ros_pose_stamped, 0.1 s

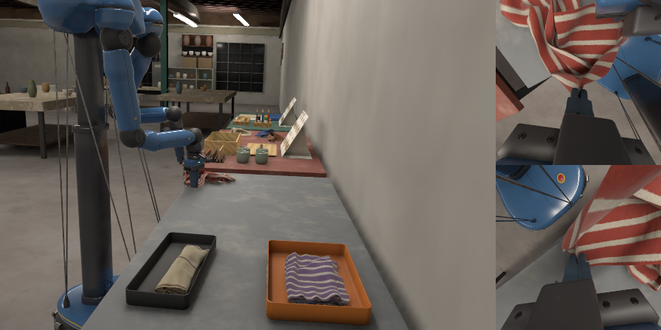R 317 78 814, 1 1 -100, 45 89 2, 3. L 230 200 902, 11 13 -98, -63 -75 -17, 3. Base. Camera 630 -1793 1342, -4 97 -22, 100 5 4
right_pose: {position: {x: 0.3170, y: 0.0777, z: 0.8138}, orientation: {x: 0.232, y: 0.973, z: 0.007, w: 0.004}}
right_gripper: {position: 0.0030}
left_pose: {position: {x: 0.2299, y: 0.2003, z: 0.9019}, orientation: {x: -0.936, y: 0.342, z: -0.031, w: 0.081}}
left_gripper: {position: 0.0029}
base: {forward: 0.0000, left: 0.0000, turn_left: 0.000}

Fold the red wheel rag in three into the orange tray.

right_pose: {position: {x: 0.3202, y: 0.0773, z: 0.8166}, orientation: {x: 0.236, y: 0.972, z: 0.007, w: 0.004}}
right_gripper: {position: 0.0057}
left_pose: {position: {x: 0.2326, y: 0.2013, z: 0.9037}, orientation: {x: -0.934, y: 0.346, z: -0.031, w: 0.081}}
left_gripper: {position: 0.0053}
base: {forward: -0.0001, left: 0.0000, turn_left: 0.000}
